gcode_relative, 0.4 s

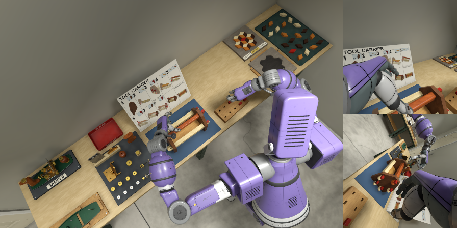R 460 1 267, 49 12 -86, -22 98 1, 37, tips 15 21 124, 24 73 125, 6 73 125, -10 40 66. L 457 354 255, 9 -61 -79, -100 -4 -8, 60, tips 15 4 124, 15 -98 125, 6 -43 74, -10 -40 66. Base. Camera 78 443 1349, 36 -8 -93, -39 -92 -8

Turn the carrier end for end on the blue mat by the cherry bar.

T1 G91 G1 X0.0 Y0.1 Z-0.5 A0.0 B0.0 C0.0 S36.4
M100 (base) 2.1 -2.8 2.2
